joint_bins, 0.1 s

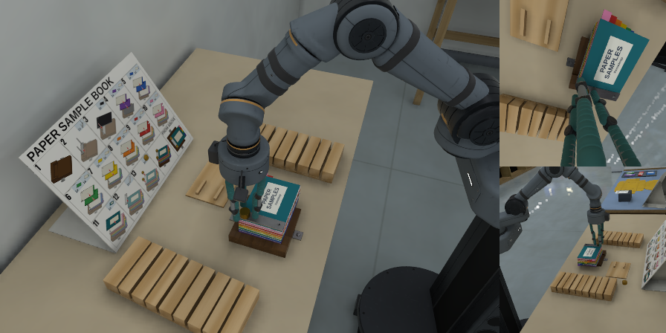R joints -31 23 47 92 -13 47 39, 604 131 92, 0 -1 -100, -68 -73 1, 33. Torso joints 845. Base. Camera 514 709 832, 9 -69 -72, -99 -13 0

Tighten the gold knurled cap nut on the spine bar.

134 120 127 130 129 127 89 67 128 128 128 128
